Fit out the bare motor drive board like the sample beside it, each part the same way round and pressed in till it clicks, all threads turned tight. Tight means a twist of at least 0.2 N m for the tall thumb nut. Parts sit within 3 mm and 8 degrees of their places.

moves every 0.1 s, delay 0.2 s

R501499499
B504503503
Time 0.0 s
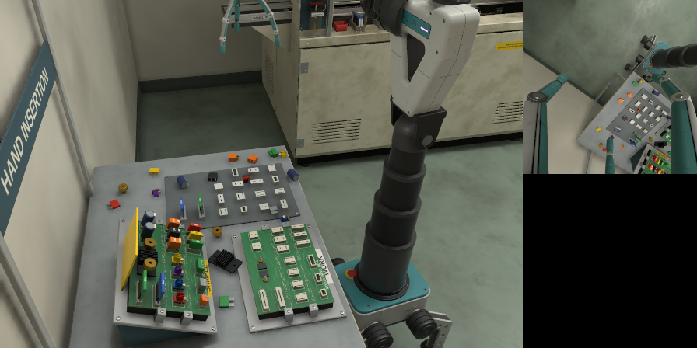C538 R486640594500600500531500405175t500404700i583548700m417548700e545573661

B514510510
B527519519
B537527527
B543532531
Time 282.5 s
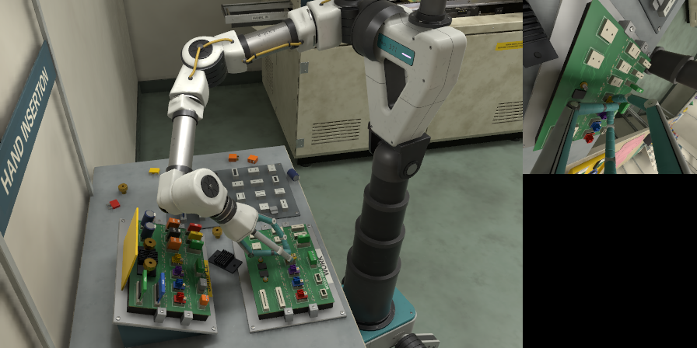C538 R511710443563577510577437512011t500513690i510506701m490506701e465623520

Rt500495502i504502499m495502499
Rt500494503i504502499m496502499
Ri503502500m497502500
Rt500493504i501501501m500501501
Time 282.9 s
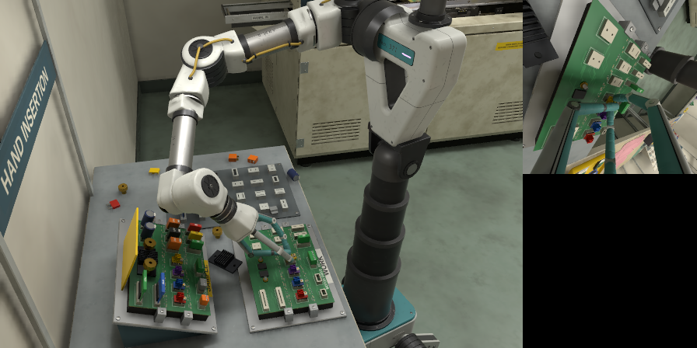C538 R511710443562578510577437512016t500513690i512507700m488508700e465623520

Ri500500501m501500501
Rt500493504
Ri499499500
hold
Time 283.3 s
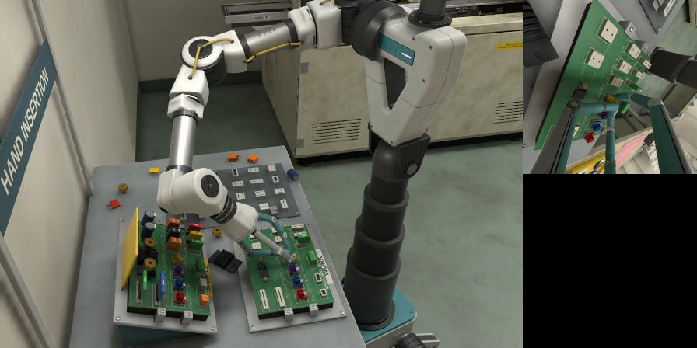C538 R511710443562578510577437512019t500513691i515509701m486510701e465623520

hold
R503504500t500494503
R503506500t500495503
R503508500
R503509500
R504508500t500492504
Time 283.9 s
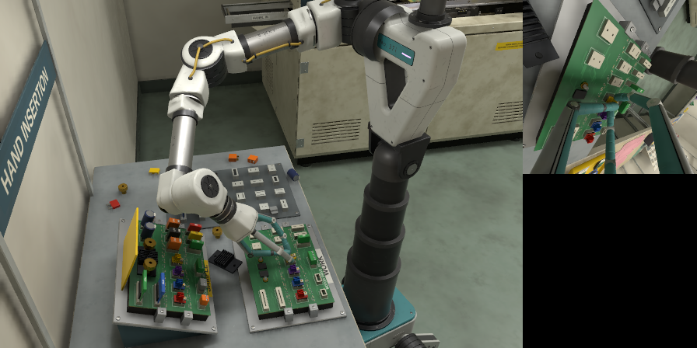C538 R511710443562578510577437512018t500514690i514508701m487509701e465623520

Rt500488506
Rt500483509
Rt500479510
Rt500477511
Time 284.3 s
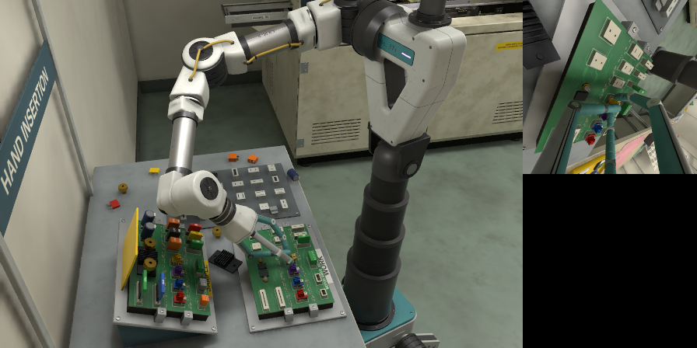C538 R511711443563577510576437512020t500517688i514508701m487509701e465624520

Rt500475511
R504508501
R504510501
R503512501
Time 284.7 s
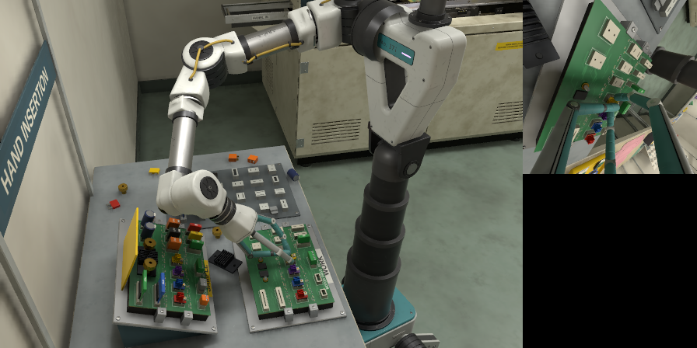C538 R511711443563577510576436512018t500514689i514508701m487509701e465624520

R503514501t500478510
R504514501
R504513501t500478510
hold
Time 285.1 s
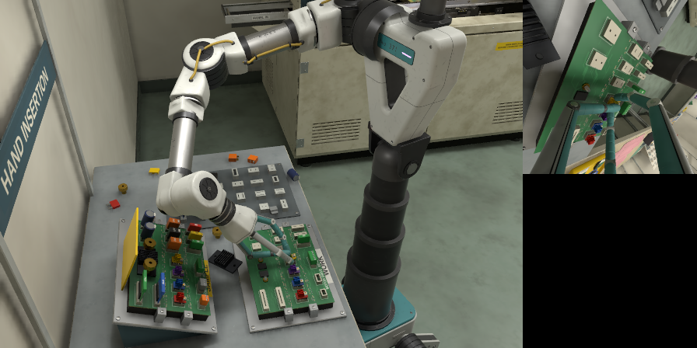C538 R511712443563577509576436512020t500516687i514508701m487509701e465624519

hold
Rt500477511
Ri499500500m500499500
R504510501
R504511501t500477511
R504513501i498499499
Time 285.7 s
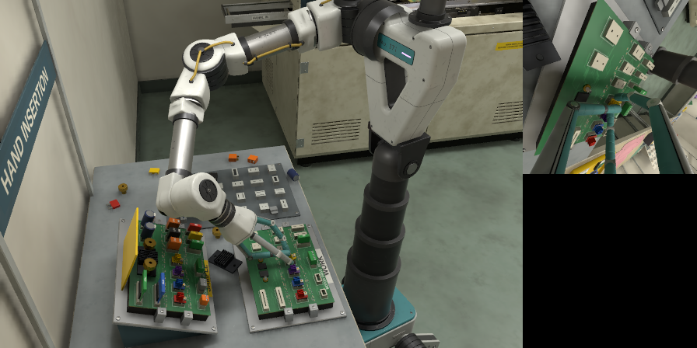C538 R511712443563577510576436512021t500518685i514508701m486509701e466625519

R505514501t500477511
R505515501t500478511
Ri497498500m501500499
Rt500478512m501499499
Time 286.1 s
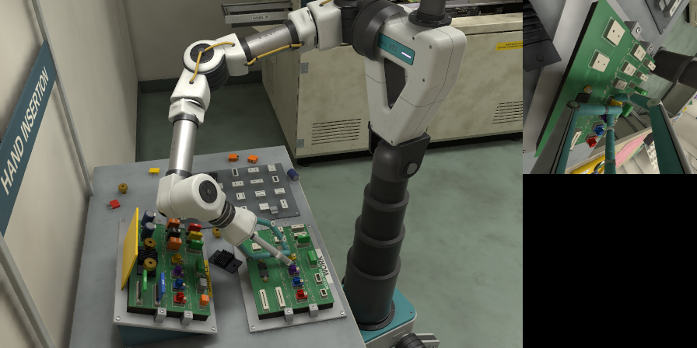C538 R511713443563577510576436512022t500520683i514508701m486509701e466625519

Rt500478512m501498499
R505512501m500496500
Rt500478512i497498499m500495501
Rm499494501
Ri497498498m499493501
R501500499500500500500m498493501
Ri496498498m497492500
hold
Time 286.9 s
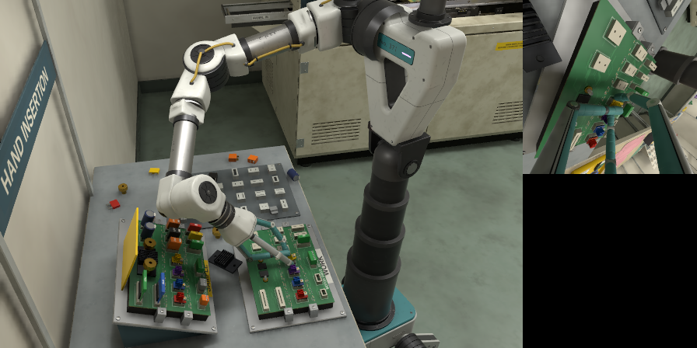C538 R511713443564577509576436512023t500521682i514508701m487509701e466626519

Rt500482511i496501499m497498498
Rt500485510i496503500m499504499
R502503500t500488509i496504501m501506500
R503501500t500489508i496504501m502505501
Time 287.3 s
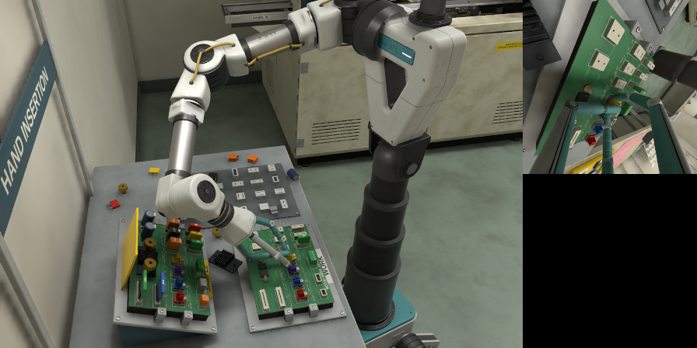C538 R511712443564576509575435512019t500517684i514506700m485502701e466626519

R503500500t500490508
R503500500t500489508i497500500
Rt500489508i498497499
Rt500488508i500494498
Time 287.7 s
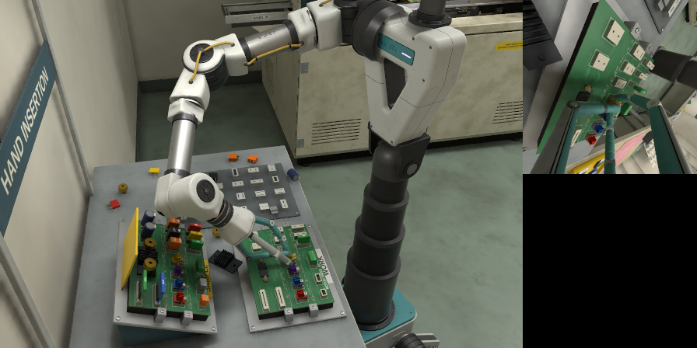C538 R510712443564576509575435512020t500516687i512511702m486508701e466625519

hold
hold
Rt500496502i501502501
Rt500493502
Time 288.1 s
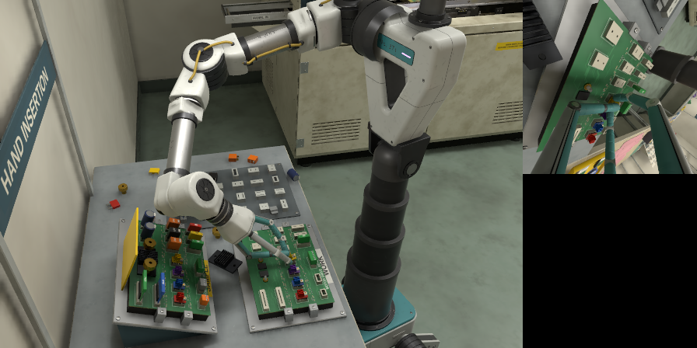C538 R510711443564576509575435512017t500515690i512506700m486509701e465625520

Rt500491503
Rt500487506
R503502500t500485508
Rt500484509
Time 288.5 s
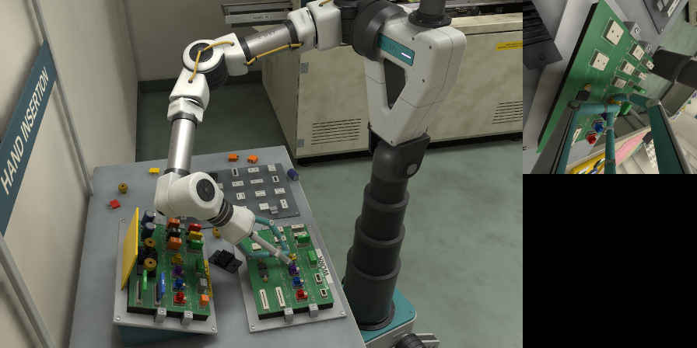C538 R510712443564576509575435512019t500516688i513507701m486509701e465625520

hold
Rt500485509
R502503500t500492505
R503502500
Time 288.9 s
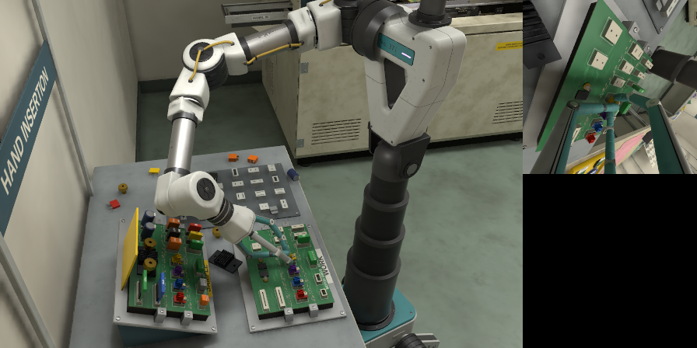C538 R510711443564576509575435512017t500514690i513508701m486509701e465625520

R503501500t500490505
hold
hold
hold
hold
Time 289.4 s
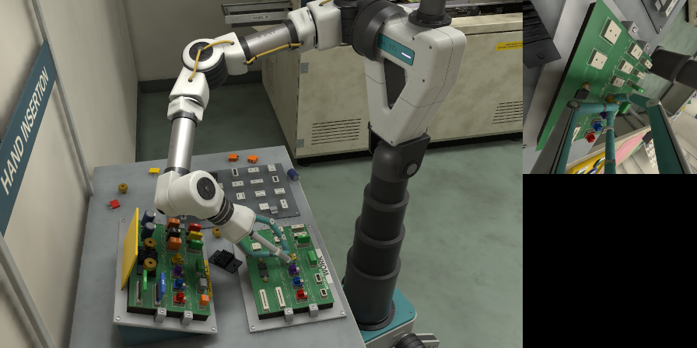C538 R510711443564576509575435512017t500513691i513508701m486509701e465625520

Rt500495503i493496498m507495498
hold
Ri493496499m507496499
Ri492496498m507496499
Ri492495498m508496498
Ri490495496m510495497
Rm510495496
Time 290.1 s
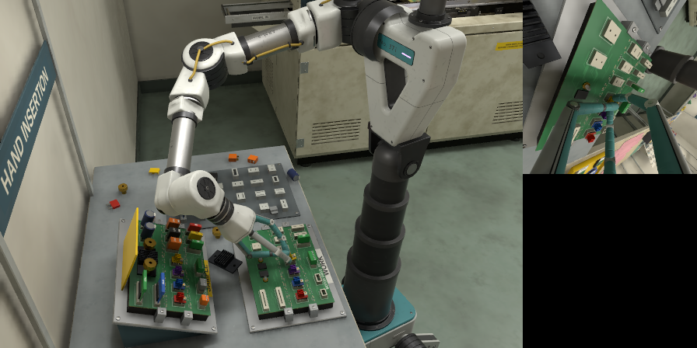C538 R510710443564576509575435512011t500512691i511505701m491505701e465624520

Rt500496503i489496496m511495496
Rm511496496
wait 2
R502500500
R502497500
R502494500
R502493500
Rt500501499i493498498m505499498
R501496499t500503497i489498497m508499497
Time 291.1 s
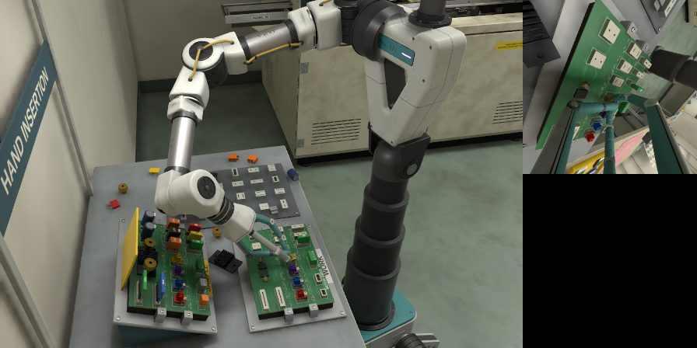C538 R511710443564576509575435512010t500512692i511505701m491504701e465624520

Ri488499496m510500497
R502498499i487500496m513500496
Rt500499501i486501496m514501496
R502499500
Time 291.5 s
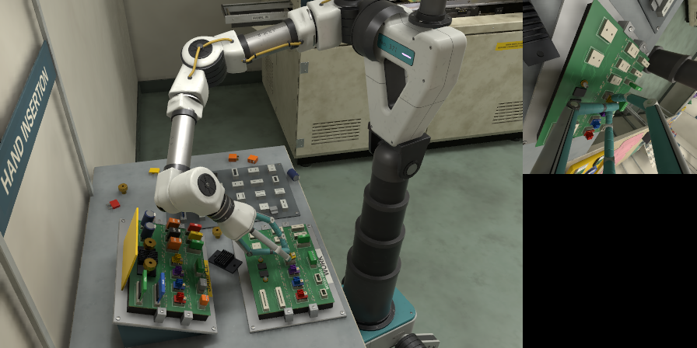C538 R510709443564577509576436512011t500514690i510504701m490503701e465623520

hold
hold
hold
hold
